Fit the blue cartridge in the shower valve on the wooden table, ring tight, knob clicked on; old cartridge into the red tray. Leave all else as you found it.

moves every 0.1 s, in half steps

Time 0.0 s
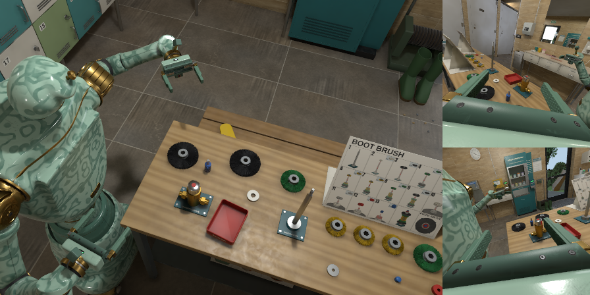C555 R438735351545506589589500455110e362781317 L482733482540507409409504460110e393755523

hold
R499492502e486484481 L498492499
R497478501e464454452 L497478501e502488497
R494462501e455426437 L497462501e504478498
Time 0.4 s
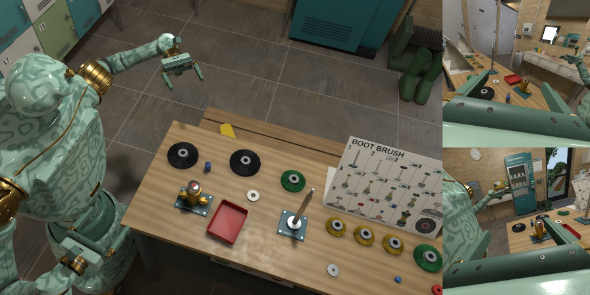C555 R437732351545507589589500455110e359777312 L482729482540507409409504460110e393754523

R496450499501500498500e462416439 L497452501e504468501
R499448502e470416447 L500450500e505464503
R502456501e475420455 L502456501e503462502
R500468500500500500500e473424465 L502468501e499464502
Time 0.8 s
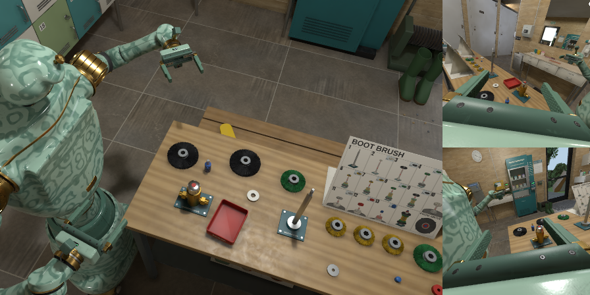C555 R437722351545506589589500455110e352759300 L482719482540507409408504460110e394746523

R501486498e476442475 L501486498e498476499
Re487472484
hold
hold
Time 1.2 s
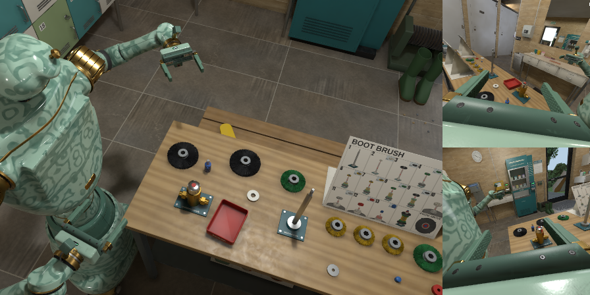C555 R438722351545507589589500455110e349752296 L482719482540507409409504460110e394743523

hold
R497498501
B498505501
B494513502
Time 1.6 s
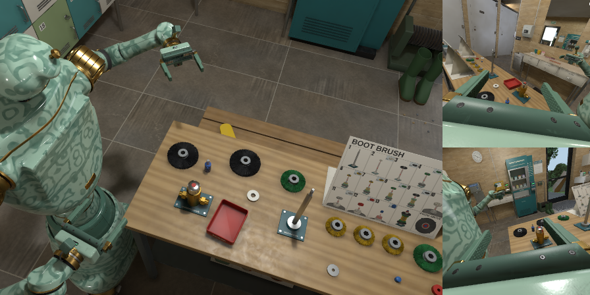C555 R438722352545506589589500455110e349752297 L482719483541507409409504460110e394743524

B489522503
B486529503
B485533504
B485533504
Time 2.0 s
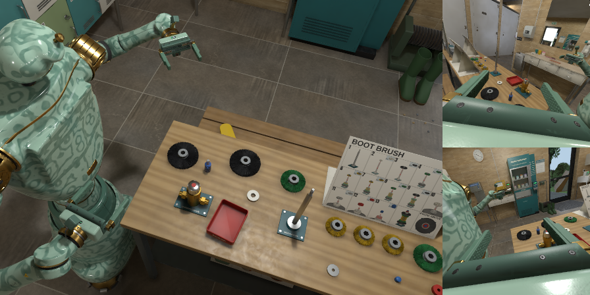C555 R437721367544507590590499456110e348752309 L479719499542507409409504459110e391743537

B486529504
B489523503
B494514502
L501498496
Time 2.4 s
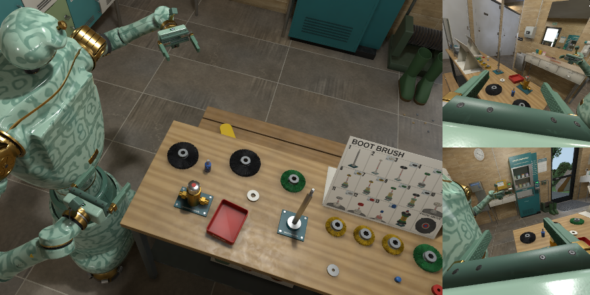C555 R436721377543507590590499457110e348752320 L478719509542507410409504458110e389743548

hold
hold
hold
hold
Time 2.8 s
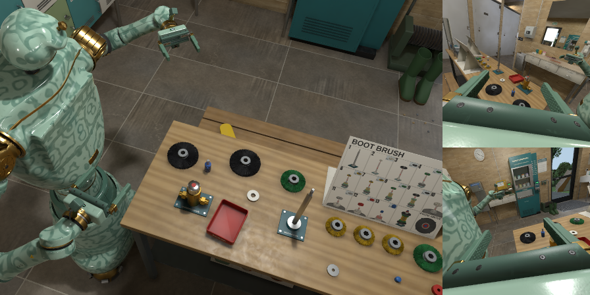C555 R436721377543507590590499457110e348752320 L478719509542507410409504458110e389743548

hold
hold
hold
hold
hold
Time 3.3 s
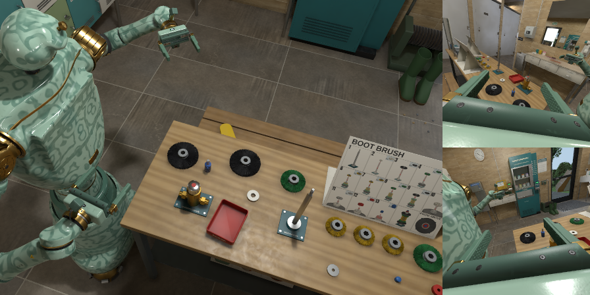C555 R436721377543507590590499457110e348752320 L478719509542507410409504458110e389743548

Le492482512
Le485470519
Re496492492 Le486472517
Re490472472
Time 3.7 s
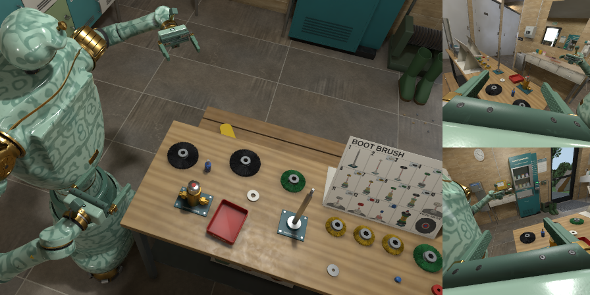C555 R436721377543506590590499456110e348751320 L478719509542507410409504458110e387739551

R499498502e485452457
Re485442454
Re487440458
R503488502507500497462e495456471 L509494494493498496462
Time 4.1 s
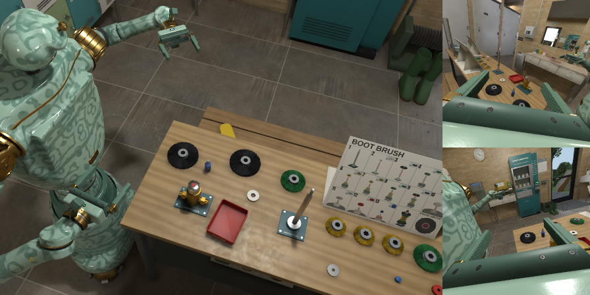C555 R436721377544506590590499456110e345740310 L478718509542506410409504458110e387739551

R518450505522506486500e512508503 L540474472474492485500e525532481
R532416502535512476500e528554533 L568458456456486476500e548560460
R540404493544518477500 L575454456451484477500
R543410483545522482500 L574456460452482482500
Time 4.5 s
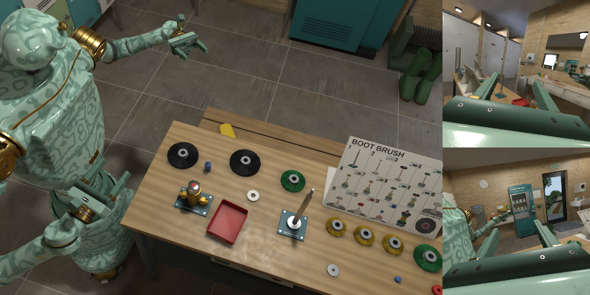C555 R444704376551477583585499447072e350746314 L492710500549473417414504448072e396749544

R544420474544524488500 L575460463451478491500
R545432465544526495500 L576466462451478498500
R548450460539528502500 L576478462455480506500
R549466458536528507500 L573490459460482514500
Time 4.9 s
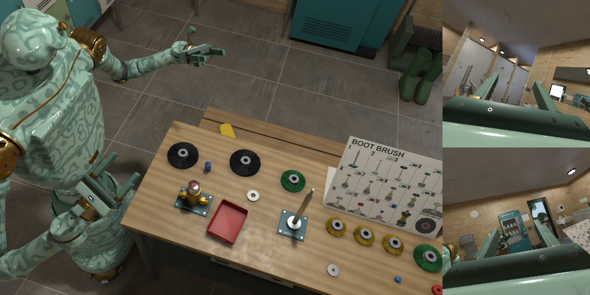C555 R454692369565455561573515434072e357754321 L508704492560449439423484438072e408761528

R553482453533530515500 L569500454463484519500
R556498451533530522500 L566510448469486525500
R558516452530530527500e505410420 L565522435475488531500
R556534456526532534500e511396418 L560530424480492534500
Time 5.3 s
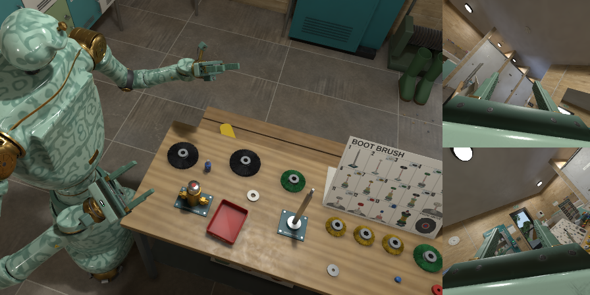C555 R466693359583457535553541426072e359744311 L523707480574450456434456439072e416764520

R550552457518530538500 L551536412487496537500
R544568462513528542500 L540542404493500539500
R537582467507528548500 L526548410500502536500
R530596469502526554500 L516550410506506535500
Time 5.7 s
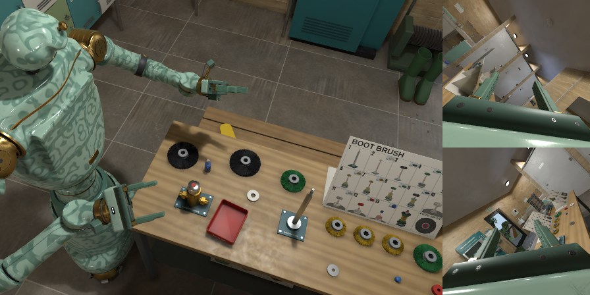C555 R475709351598484513520559422072e363729302 L530715460585469457448438441072e431753530

R517608475497522558500 L508552402511508534500
R503614481492518559500 L496554397516510534500
R487618484488516562500 L486554397521514533500
R474614488482512563500 L478552404523516530500
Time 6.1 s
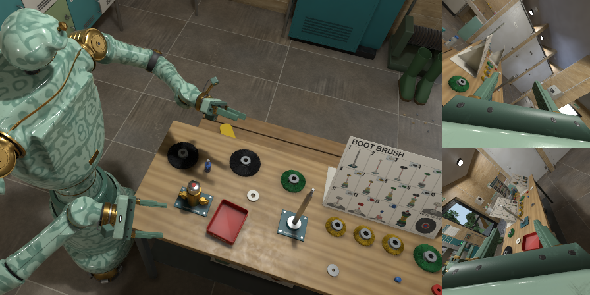C555 R475730347598522500488556418072e367724299 L530725441586491450457434439072e445744528

R463606490479506561500 L470552408526516527500
R452598490477502559500 L462552410528518526500
R437594487472498561500 L452552413532520524500
R428588486468494563500 L448550420534522520500
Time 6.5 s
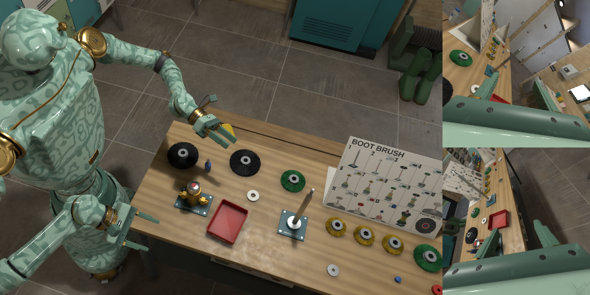C555 R463754344575565489465525410072e370721299 L521738419577520440460441429072e455739521

R427574483467490560500 L442550428536522519500
R435556483471488551500 L438552435539524517500
R461530491486494529500 L427556440546528514500
R488508497496500509500 L421560450553530511500
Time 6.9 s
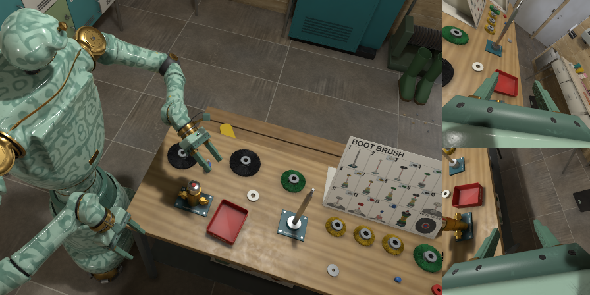C555 R452764341555582481467500406072e372720299 L507750405562547438452461422072e463735512

L414562462560534507500
R500498500500500500500 L416562475564536504500
L427552490559532501500
L447538501547526498500e513488458
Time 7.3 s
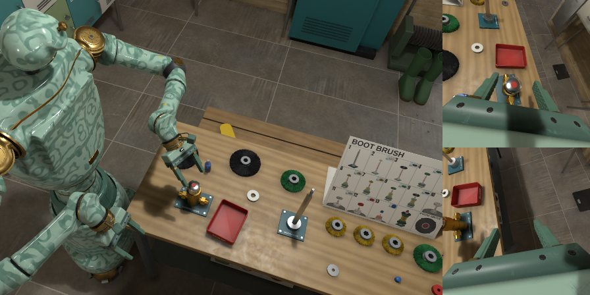C555 R452764341554582481467500406072e372720299 L491762401548573451433495426072e469730501

L472520503527514499500
L490506501509504501500
hold
hold
hold
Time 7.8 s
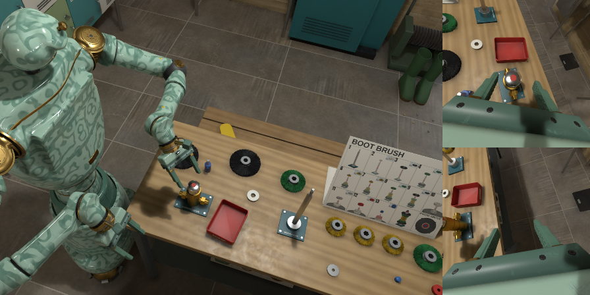C555 R452764341554582481467500406072e372720299 L488764401546576455430500428072e470729498

L508520498
L516540494
L518550491
L518544491
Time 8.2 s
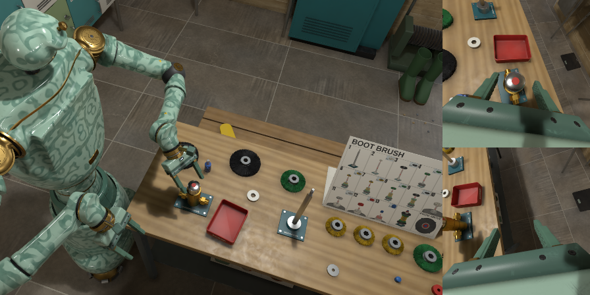C555 R452764341554582481467500406072e372720299 L492772399546577455430500428072e468732497

L511534495
L503520499
L499508502
hold
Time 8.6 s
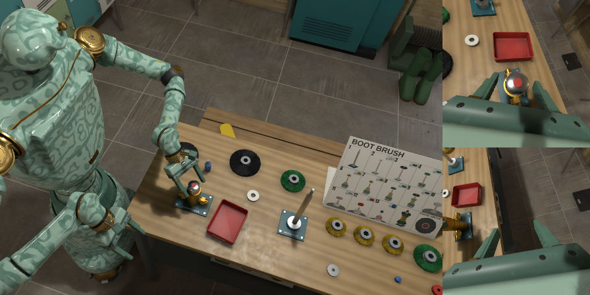C555 R452764341554582481467500406072e372720299 L493776399546576455430500428072e467734496

L500500500
L500500500500500500460
L500500500500500500460
L498498499500500500460
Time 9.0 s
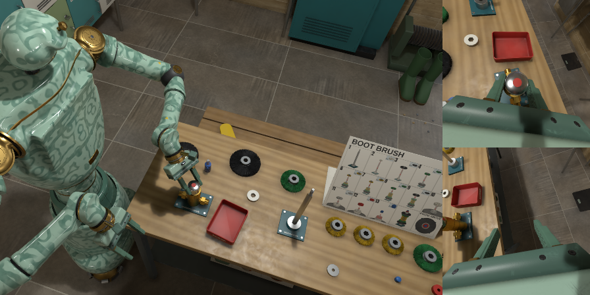C555 R452764341554582481467500406072e372720299 L493776399546576455430500428043e467734496

L501498503500500500460
L499498502500500500490
L500498500500500500490
L500498500500500500490
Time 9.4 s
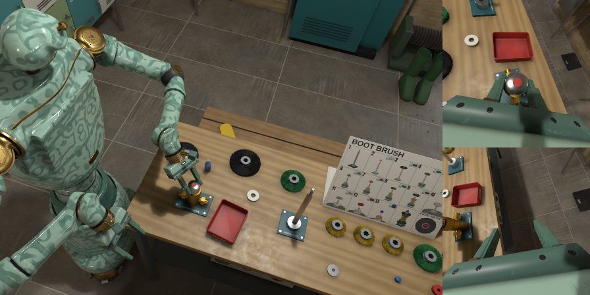C555 R452764341555582481467500406072e372720299 L493776399546577455430500428043e467734496

hold
hold
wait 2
L500488500
L500472500
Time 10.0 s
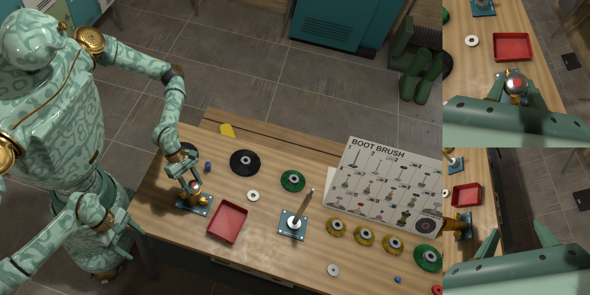C555 R452764341554582481467500406072e372720299 L493774399546577455430500428043e468733496

L500454500
L495444504
L475462524
L453484546
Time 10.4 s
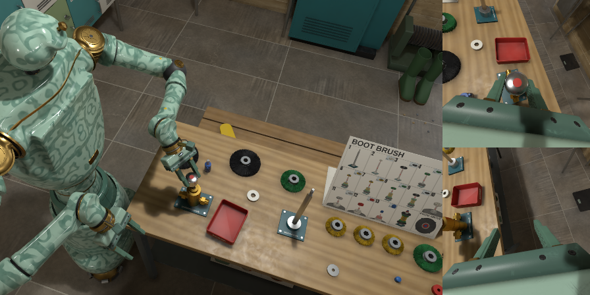C555 R452764341555582481467500406072e372720299 L489766402546576455430500428043e470729498

L441498557
L445500554
L466502533
R500500500 L488502511
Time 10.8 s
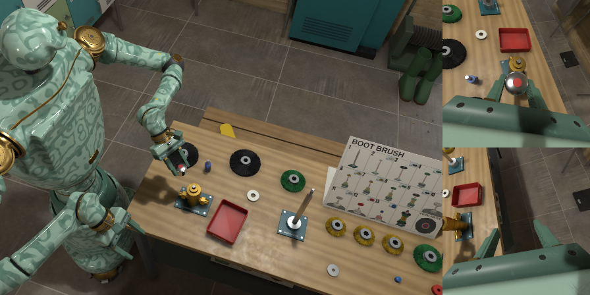C555 R452764341555582481467500406072e372720299 L480765411546576455430500428043e467730507

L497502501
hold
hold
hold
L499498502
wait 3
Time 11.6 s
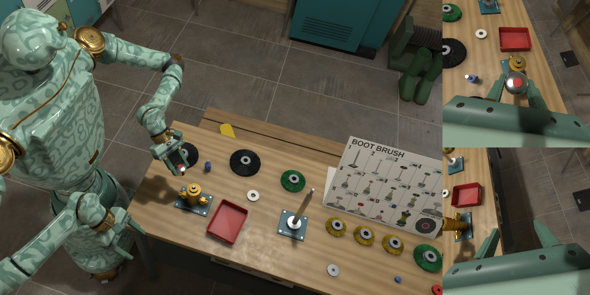C555 R452764341554582481467500406072e372720299 L480766411546577455430500428043e467730507

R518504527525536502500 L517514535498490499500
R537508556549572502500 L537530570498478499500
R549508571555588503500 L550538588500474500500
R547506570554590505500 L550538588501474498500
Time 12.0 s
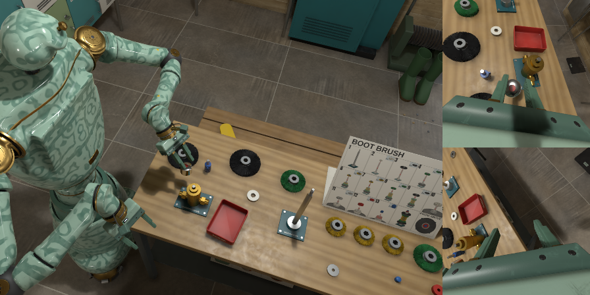C555 R459766351546587483431523431072e387728305 L487771423551576461440499420033e463730517

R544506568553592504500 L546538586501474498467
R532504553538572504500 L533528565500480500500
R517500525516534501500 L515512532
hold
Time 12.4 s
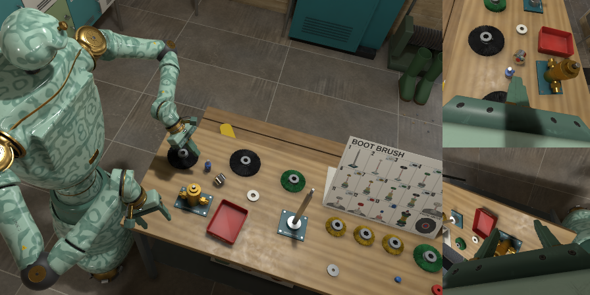C555 R466767361537592486408533479072e401731314 L494777436556576468451499413000e459729526

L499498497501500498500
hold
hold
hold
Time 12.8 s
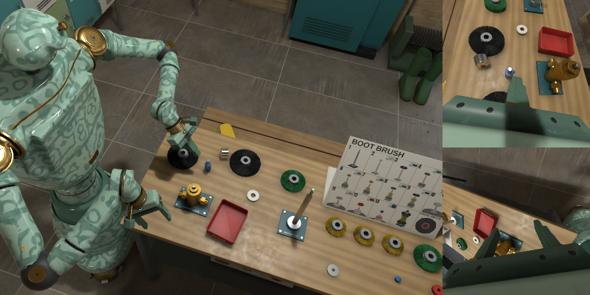C555 R466767361537592486408534479072e401731314 L494777436557576468451500413000e459729526

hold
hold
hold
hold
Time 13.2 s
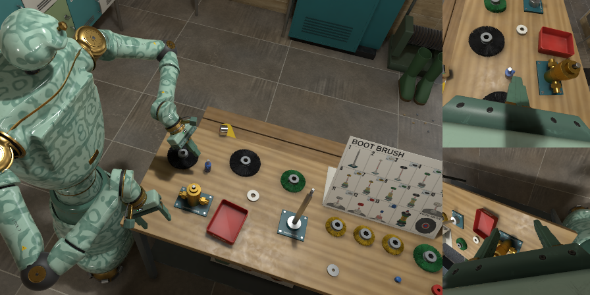C555 R466767361537592486408534479072e401731314 L494777436557576468451500413000e459729526

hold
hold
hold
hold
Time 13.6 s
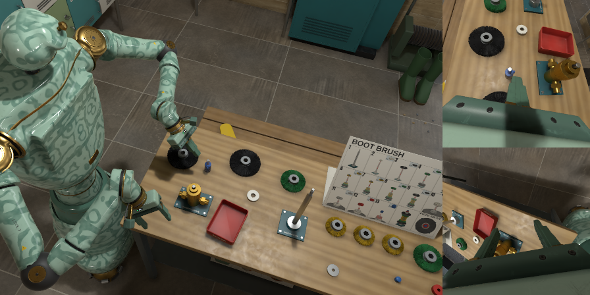C555 R466767361537592486408534479072e401731314 L494777436557576468451500413000e459729526

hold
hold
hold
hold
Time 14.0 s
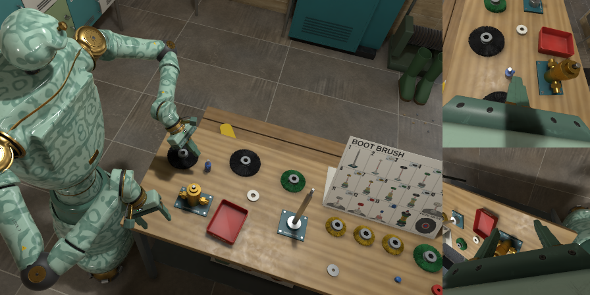C555 R466767361537592486408534479072e401731314 L494777436557576468451500413000e459729526

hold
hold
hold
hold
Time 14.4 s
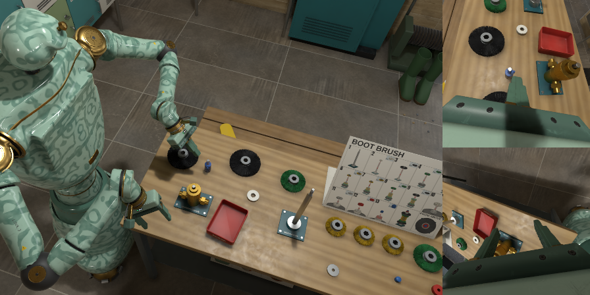C555 R466767361537592486408534479072e401731314 L494777436557576468451500413000e459729526

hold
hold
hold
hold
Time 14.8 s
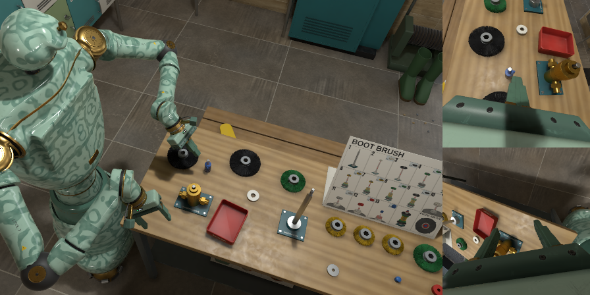C555 R466767361537592486408534479072e401731314 L494777436557576468451500413000e459729526

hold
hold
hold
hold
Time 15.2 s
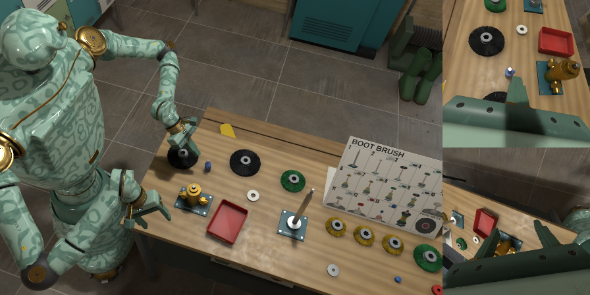C555 R466767361537592486408534479072e401731314 L494777436557576468451500413000e459729526

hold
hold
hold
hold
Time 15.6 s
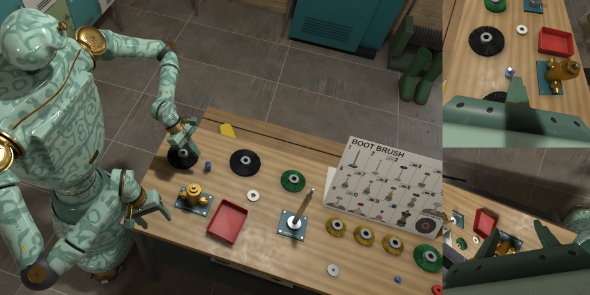C555 R466767361537592486408534479072e401731314 L494777436557576468451500413000e459729526

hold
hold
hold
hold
